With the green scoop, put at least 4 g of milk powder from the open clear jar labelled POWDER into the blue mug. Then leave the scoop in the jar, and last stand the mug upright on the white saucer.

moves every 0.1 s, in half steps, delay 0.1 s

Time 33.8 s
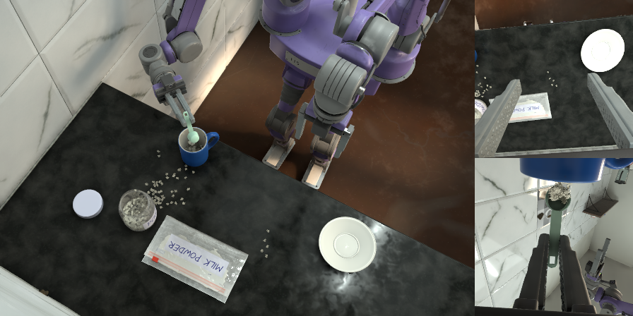C565 R475795413543476413590500544011e491735492 L548752374500600500587500451080e604712458

R497494507482498490500
R501496502493498497500
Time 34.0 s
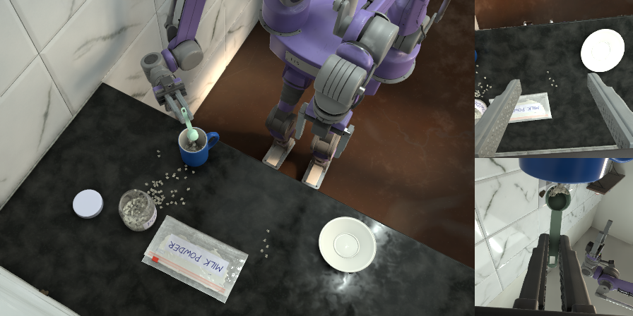C565 R474794415541465416590500544011e489739491 L548752374500600500587500451080e604712458

R502496496504500502500
R503492486524502511500
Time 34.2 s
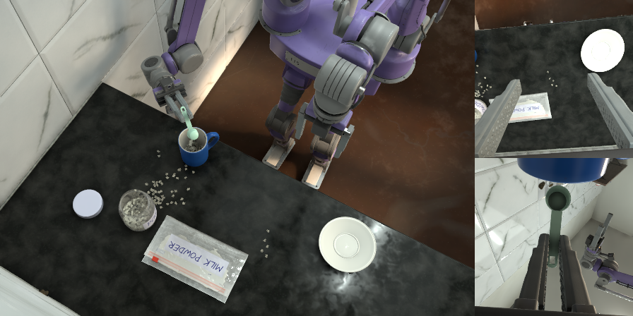C565 R474794415542464417589500545011e490738491 L548752374500600500587500451080e604712458

R504486476542502518500
R498486463552508522500
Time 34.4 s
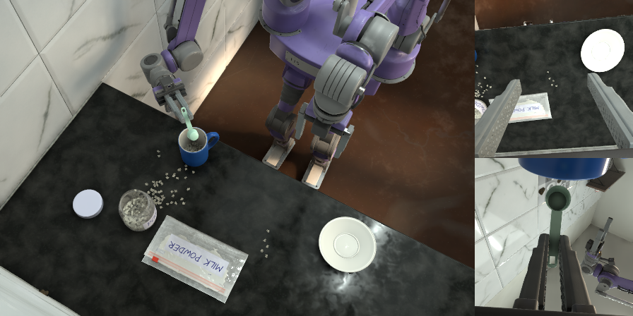C565 R475792413543475413590499544011e496729495 L548752374500600500587500451080e604712458

R488488451553516521500
R474494436553524517500
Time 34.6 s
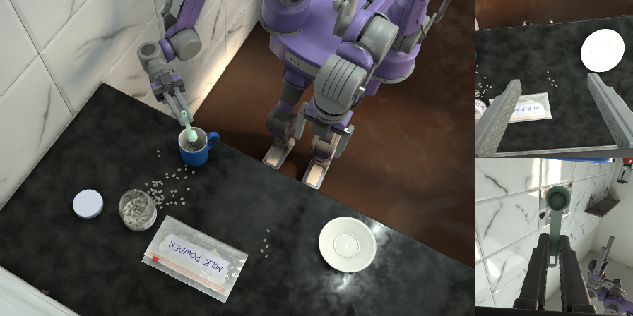C565 R474791408541497409591498541011e506721500 L548752374500600500587500451080e604712458

R458498425553532514500
R448500417552538512500
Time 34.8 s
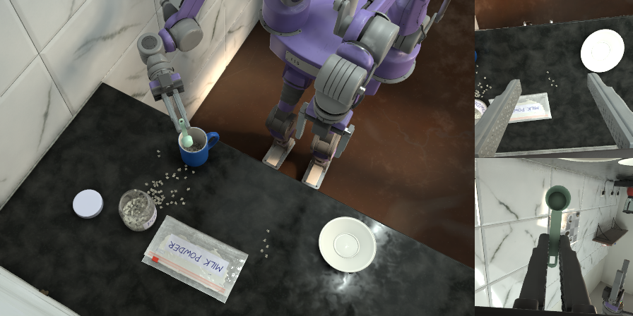C565 R471790401532518407595497532011e514715503 L549752374500600500587500451080e604712458

R443502413550540511500
R440506412547540508500
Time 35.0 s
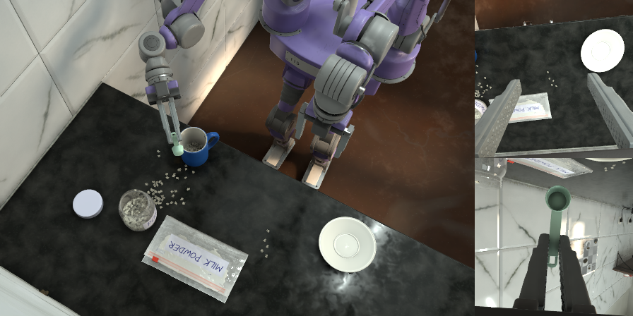C565 R466790394521533408598496521011e517714504 L548752374500600500587500451080e604712458

R437508414544540503500
R433512415544542498500
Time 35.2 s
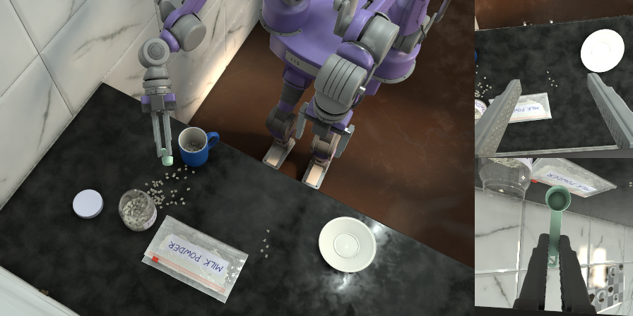C565 R458791382504554416600497502011e520715500 L549752374500600500587500451080e604712458

R434514417543542497500
R437516422540538496500
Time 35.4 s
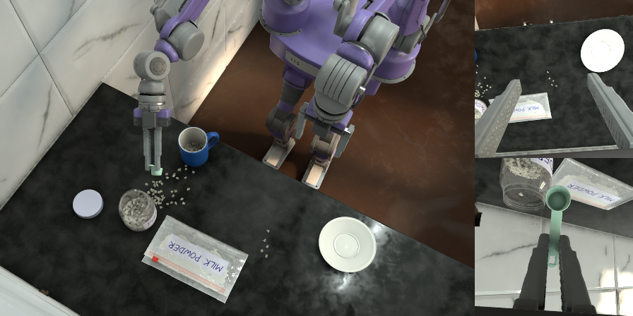C565 R451792373492567426599497486011e517719493 L548752374500600500587500451080e604712458

R442516430535534495500
R458512448526526496500
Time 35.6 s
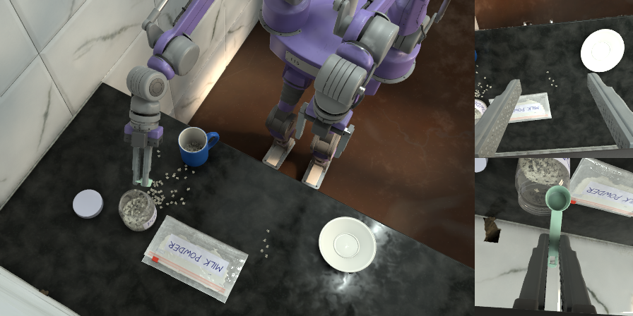C565 R444794365484578439596498473011e513726483 L549752374500600500587500451080e604712458

R474508469515516498500
R489504486507508500500
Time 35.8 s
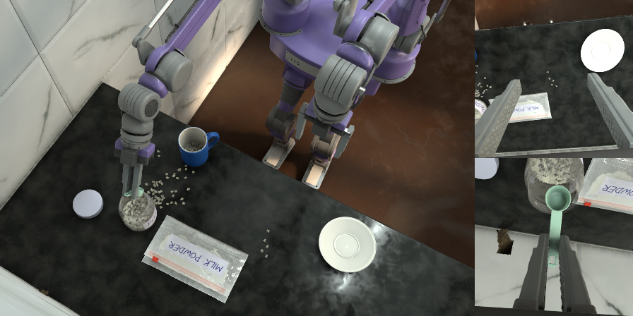C565 R440795360481583448594499465011e510732478 L548752374500600500587500451080e604712458

hold
hold
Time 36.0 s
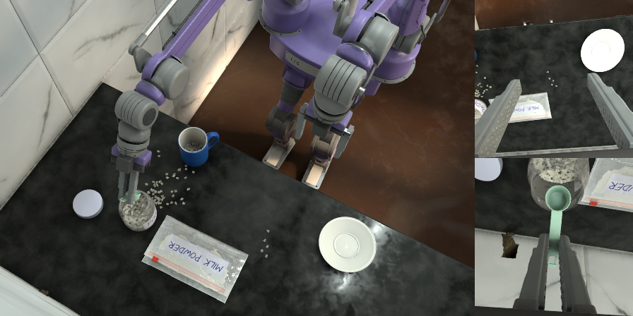C565 R439795359479584450593500462011e510733477 L548752374500600500587500451080e604712458

hold
R500512500
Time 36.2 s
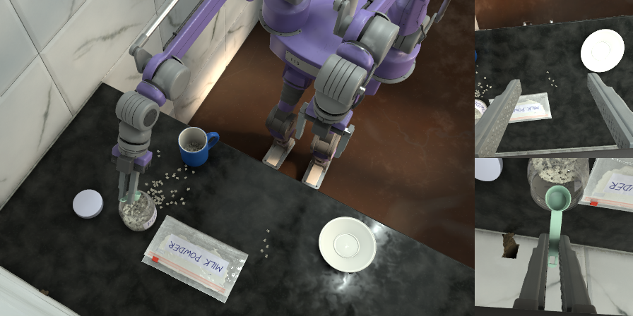C565 R440795359479584449593500462011e510733477 L548752374500600500587500451080e604712458

R500524500
R498542501502500499500
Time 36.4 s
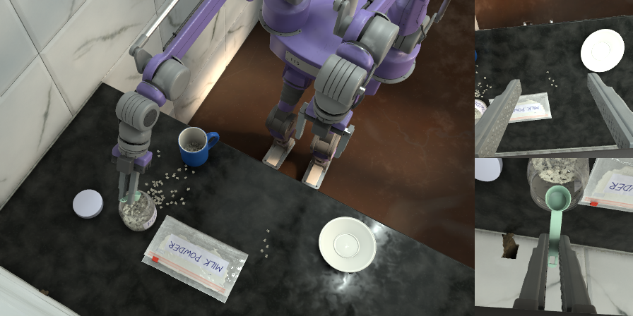C565 R440797359479584449593500462011e510733477 L548752374500600500587500451080e604712458

R499556503503500498500
R500560504
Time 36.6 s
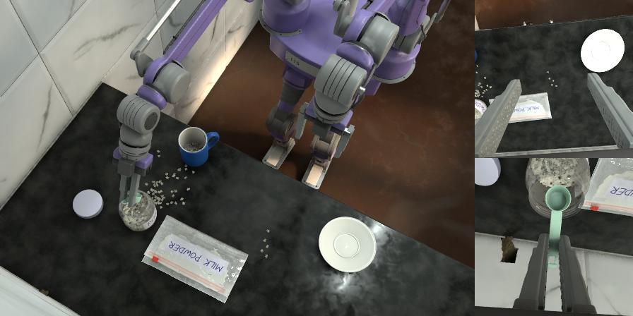C565 R439802359480584450593500462011e509735476 L548752374500600500587500451080e604712458

R503556505
R504550507502500499500
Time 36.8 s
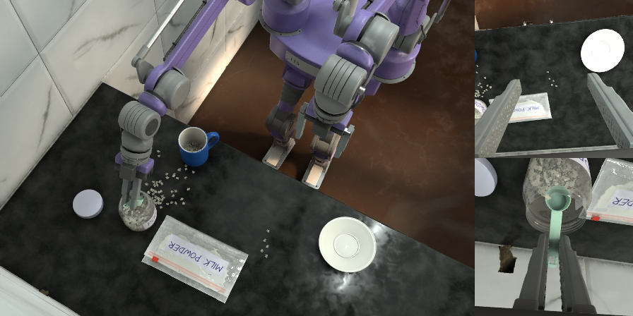C565 R440809360480585450593500462011e509735475 L548752374500600500587500451080e604712458

R503544505503500498500
R500540504505500497500
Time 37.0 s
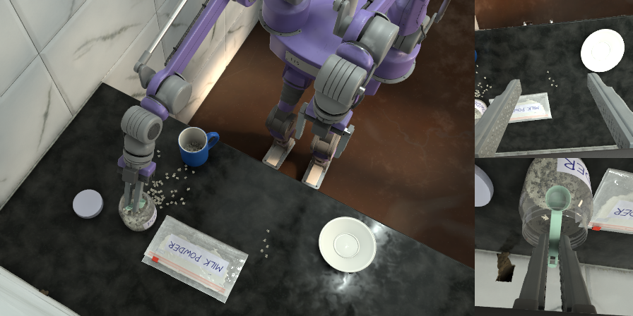C565 R440814360480585451593500462011e508737474 L548752374500600500587500451080e604712458

R499536503508500497500
R501528502511500495500
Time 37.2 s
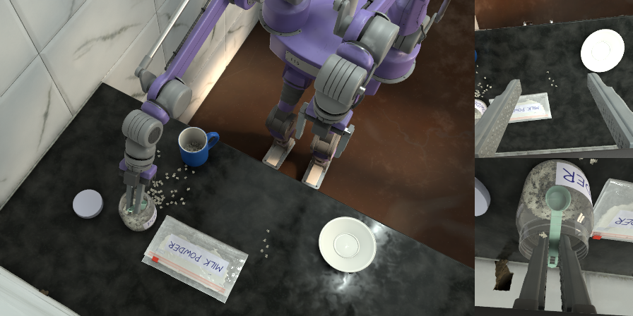C565 R440819361481586453593500462011e507738473 L548752374500600500587500451080e604712458

R502520499511500495500
R500514500508500497500
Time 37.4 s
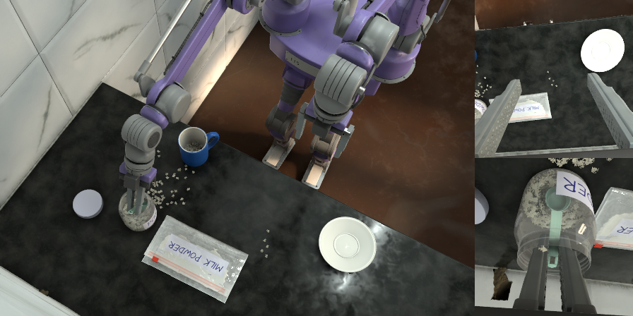C565 R440821361483589457593500462011e506741471 L548752374500600500587500451080e604712458

R500510500505500497510
R500504500502500499508
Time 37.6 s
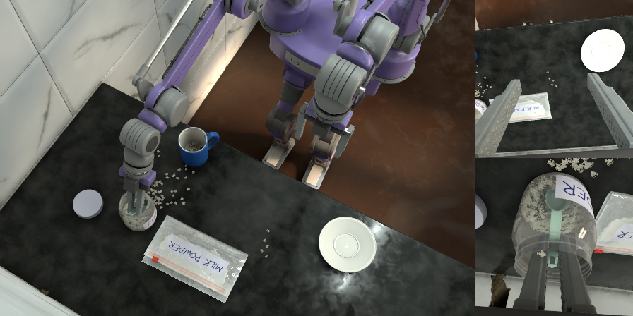C565 R440823361484590459593500462011e506743470 L548752374500600500587500451080e604712458

hold
hold
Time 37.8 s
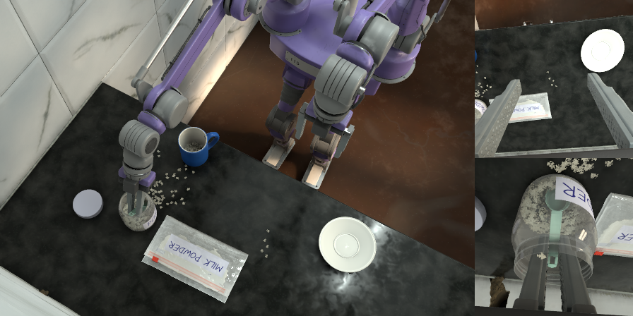C565 R440823361484590459593500462018e506743470 L548752374500600500587500451080e604712458

hold
hold
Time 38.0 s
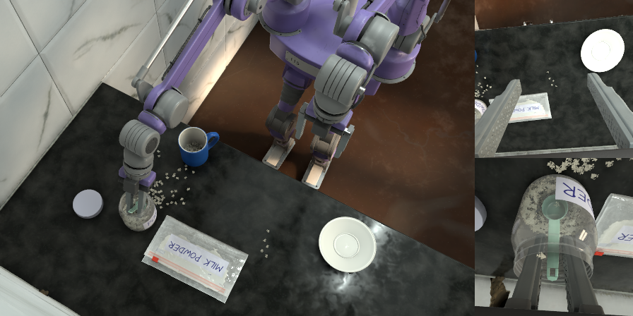C565 R440823361484590459593500462019e506743470 L548752374500600500587500451080e604712458

R502490503 L487508506500500500460
R504480510 L470518516498500501460
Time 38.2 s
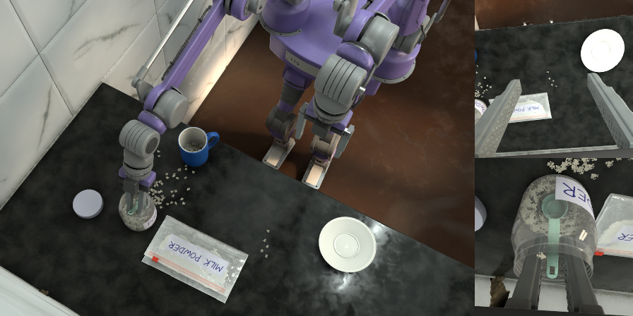C565 R440823361484590459593500462019e506742471 L548752374500600500587500451080e603712458

R506466517 L449530527498502501460
R508452524 L430540539498502501461
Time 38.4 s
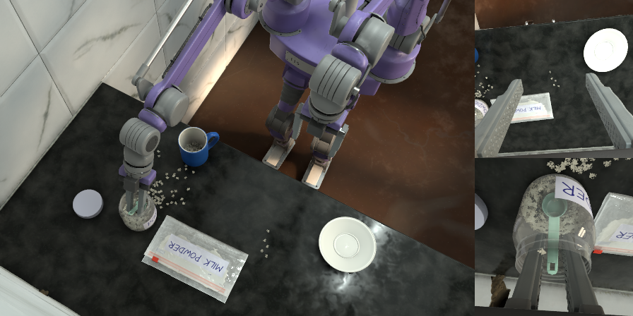C565 R441820362484590459593500462019e507739472 L544754376499600499587500451062e603712459

R506444529 L421546543498500501500
R502442537 L421546543497500502500
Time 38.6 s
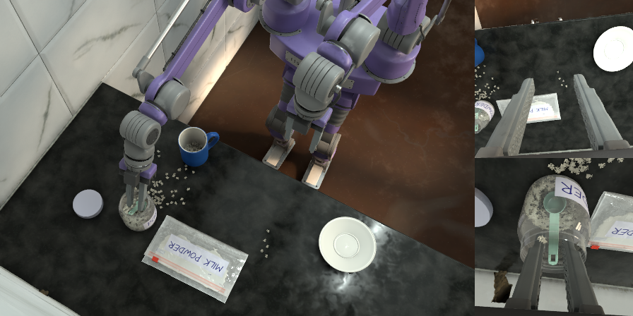C565 R442814365484590459593500462019e509735476 L536759381499600499587500450033e601712461

R492442552 L419546541497502502500
R480444567 L419546544
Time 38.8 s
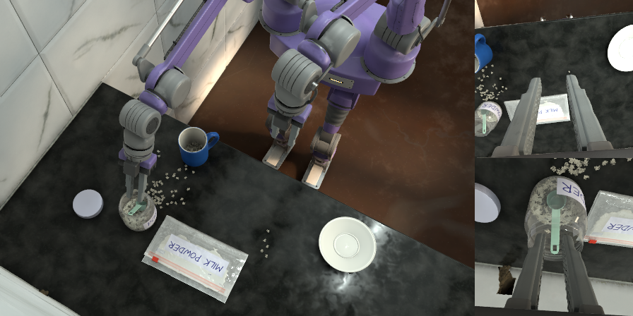C565 R442808369484590459593500462019e510730480 L527765386499600497586500450030e599712461

R470450576 L419548544499502503500
R462454583 L418548542498502504500
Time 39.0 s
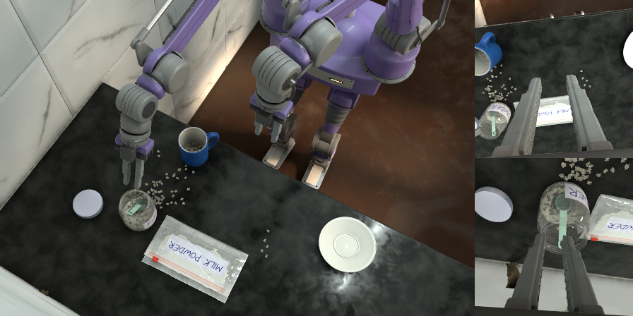C565 R439802377484590459593500462019e511725486 L518770390498600497586500449030e596713461

R461454585 L418546542
R461456588 L419546541497500502500
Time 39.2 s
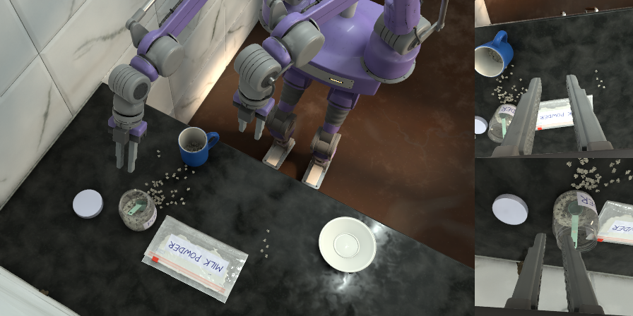C565 R435796387484590459593500462019e512722491 L508775395497600496586500449030e592715461

R460458584 L419546541497502502500
R463460577 L421548543
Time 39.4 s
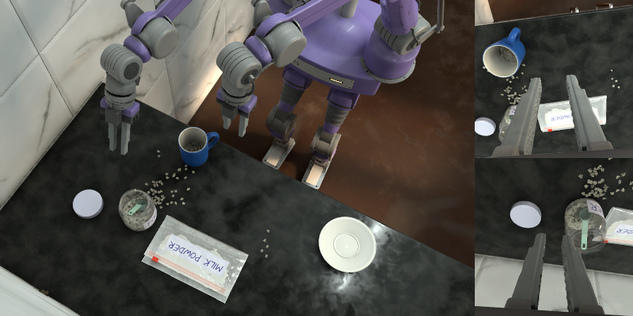C565 R431793394484590459593500462019e513720494 L502779399497600495586500449030e590715461

R474472556 L424548541498502501500
R483484534 L429548537
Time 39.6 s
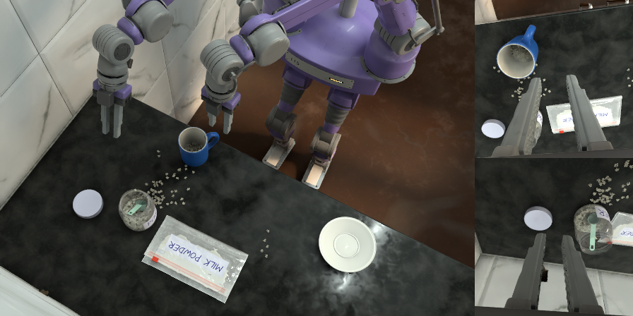C565 R426787405484590459593500462019e514717499 L491786404496600494585500448030e582719460

R492492514 L434552534498500504500
L439552531498500504500
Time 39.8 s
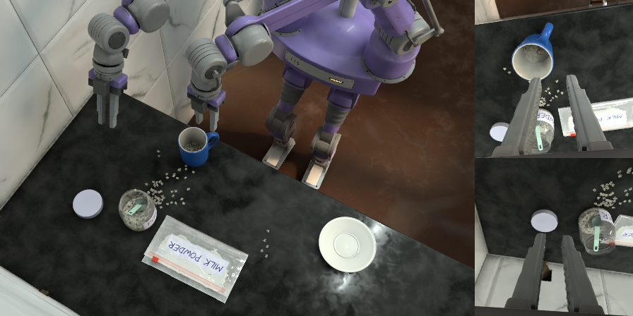C565 R425786408484590459593500462019e514717500 L483791409496600493585500447030e577722460

L447550528498502501500
L454546524498502501500
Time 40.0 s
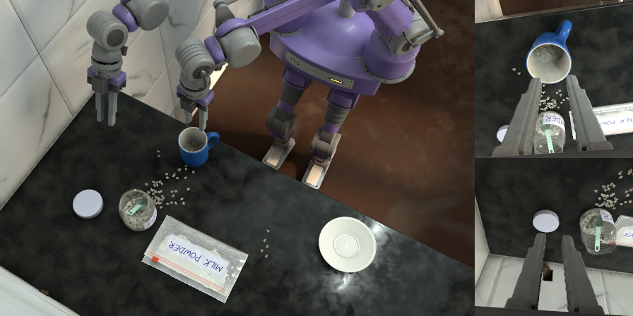C565 R425786408484590459593500462019e514717500 L478796411495600492585500448030e575724461

L467534516
R500500500 L482520509
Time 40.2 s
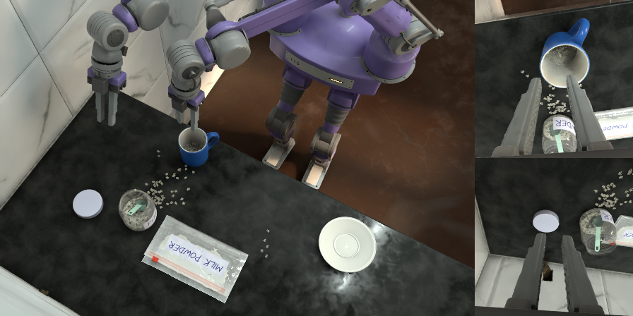C565 R425786408484590459593500462019e514717500 L472802415495599491585500447030e570727461

L492508505
hold
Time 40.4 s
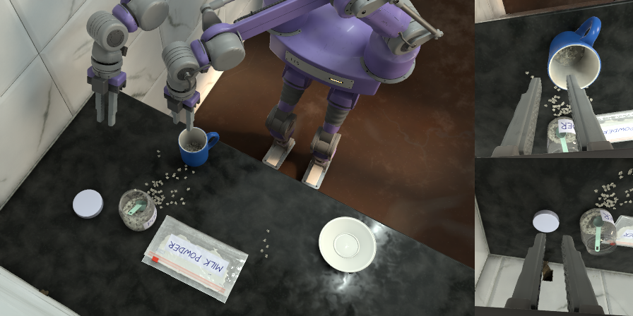C565 R425786408484590459593500462019e514717500 L470804415495599491585500447030e569728461

hold
hold
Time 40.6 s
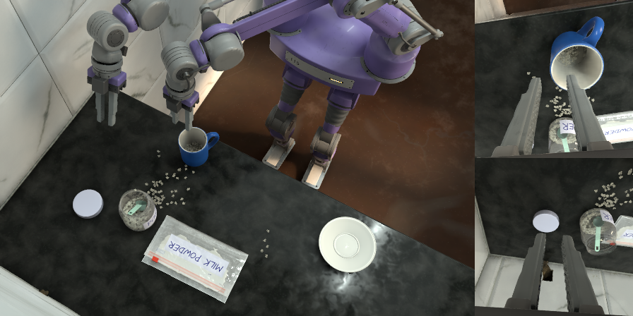C565 R425786408484590459593500462019e514717500 L470804415495599491585500447030e569728461

L499508498
L498518497
L498530497
